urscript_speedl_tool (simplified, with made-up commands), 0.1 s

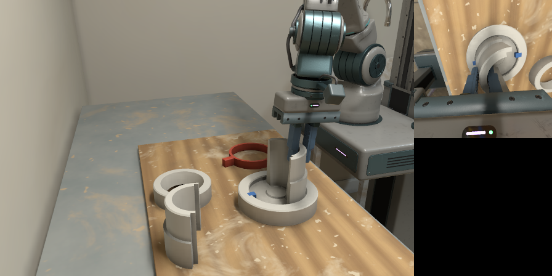R 164 307 623, -8 100 -2, -97 -9 -24, 17. Base. Camera 416, -1 39 92, 100 3 0

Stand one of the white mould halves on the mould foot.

speedl(in_tool([0.002, 0.000, 0.003, 0.00, 0.01, -0.04]), a=5)
rq_move(177)
set_base([0.000, 0.000, 0.00])
